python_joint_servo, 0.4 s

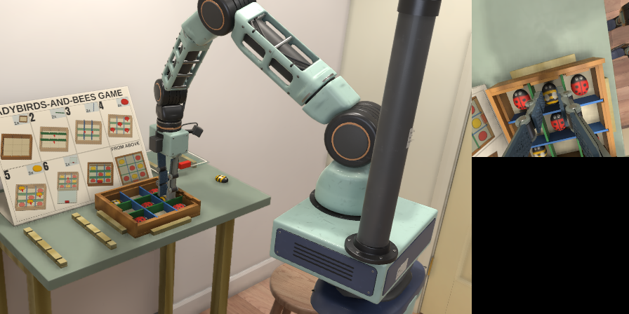R joints -8 53 -22 92 27 40 74, 568 -66 44, 0 0 -100, -98 18 0, 24. Torso joints 405. Camera -354 959 731, 52 -76 -38, -80 -59 8
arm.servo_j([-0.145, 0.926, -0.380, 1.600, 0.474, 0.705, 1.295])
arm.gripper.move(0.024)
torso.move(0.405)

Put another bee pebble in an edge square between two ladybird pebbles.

arm.servo_j([-0.144, 0.932, -0.378, 1.599, 0.476, 0.700, 1.293])
arm.gripper.move(0.021)
